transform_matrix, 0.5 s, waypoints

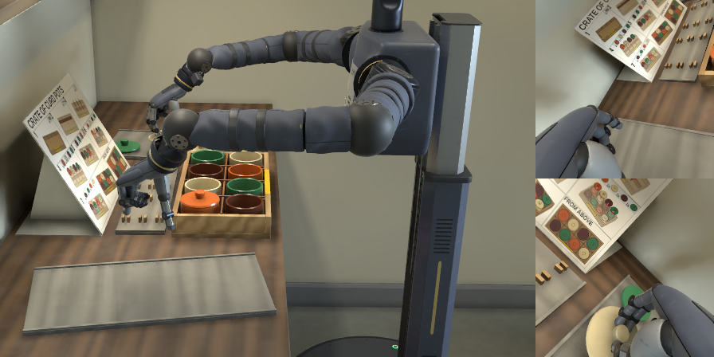R 607 -301 72, 1 0 -100, 98 19 1, 15, tips 15 31 124, 24 61 125, 6 61 125, -10 40 60, -21 39 54. L 542 451 151, 0 0 -100, -83 56 0, 66, tips 15 9 124, 15 -102 125, 6 -44 74, -10 -40 66, -21 -39 60. Base. Camera 327 1789 762, -1 -93 -37, -100 0 2
right matrix: -0.192 0.981 0.005 0.607 0.981 0.192 0.003 -0.301 0.002 0.006 -1.000 0.072; gripper: 0.015; thumb: 0.015 0.031 0.124; index: 0.024 0.061 0.125; middle: 0.006 0.061 0.125; ring: -0.010 0.040 0.060; little: -0.021 0.039 0.054
left matrix: -0.564 -0.826 -0.001 0.542 -0.826 0.564 0.003 0.451 -0.002 0.002 -1.000 0.151; gripper: 0.066; thumb: 0.015 0.009 0.124; index: 0.015 -0.102 0.125; middle: 0.006 -0.044 0.074; ring: -0.010 -0.040 0.066; little: -0.021 -0.039 0.060
base: 0.000 0.000 0.000

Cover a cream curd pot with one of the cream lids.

right matrix: -0.192 0.981 0.008 0.567 0.981 0.192 0.005 -0.201 0.004 0.009 -1.000 0.112; gripper: 0.000; thumb: 0.017 0.051 0.117; index: 0.022 0.052 0.122; middle: 0.006 0.052 0.121; ring: -0.010 0.042 0.057; little: -0.021 0.041 0.051
left matrix: -0.564 -0.826 0.000 0.541 -0.826 0.564 0.003 0.452 -0.002 0.002 -1.000 0.151; gripper: 0.067; thumb: 0.015 0.010 0.124; little: -0.021 -0.039 0.059
